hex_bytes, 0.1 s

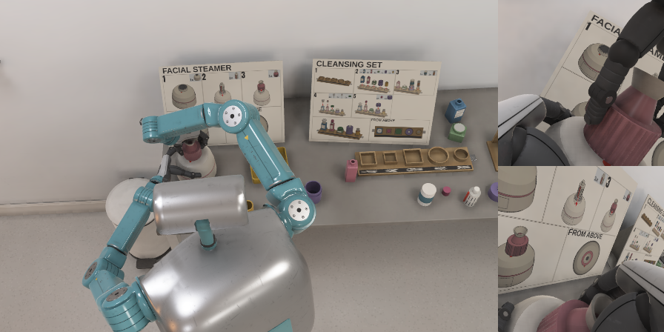R -267 1461 1049, 1 100 0, 84 0 55, 51, tips 20 13 125, 20 80 125, 3 79 125. L -277 1523 1044, 84 34 43, 45 1 -89, 96, tips 16 21 118, 22 -112 120, 4 -114 121. Base. Camera 1604, -4 83 55, 100 5 0

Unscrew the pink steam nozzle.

80880D7FD8158095849F77E97D780E8018268027FB816802800800800800800800000800800800800800800800800800800800800
